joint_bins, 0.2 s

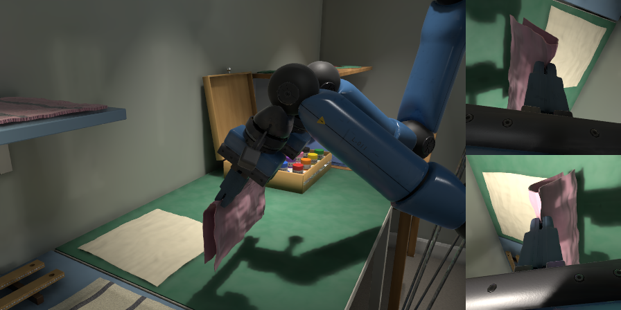R joints -47 9 115 -26 -103 -47, 455 46 181, 52 -6 -85, -85 10 -52, 2. L joints 2 -5 132 4 -96 -96, 474 209 181, 51 -6 -86, 85 -9 52, 2. Torso joints 671. Base. Camera 266 762 426, 32 -91 -27, -94 -33 -1

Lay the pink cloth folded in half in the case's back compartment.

130 127 129 130 129 127 4 125 129 127 126 128 130 0 128 130 123 122
